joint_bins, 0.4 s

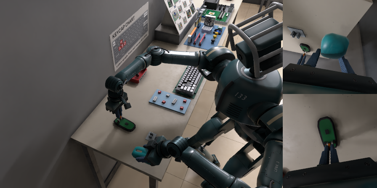R joints 96 27 -91 63 -86 94 -90, 586 -191 58, 0 -1 -100, 80 59 -1, 6. L joints 88 42 -87 105 -105 51 -158, 547 61 70, 47 -50 -73, 72 69 -1, 57. Torso joints 259. Base. Camera 691 535 916, -21 -68 -70, -94 33 -3

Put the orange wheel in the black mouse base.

125 128 127 128 126 124 127 0 128 128 128 128 128 128 128 111 128 128 128 128
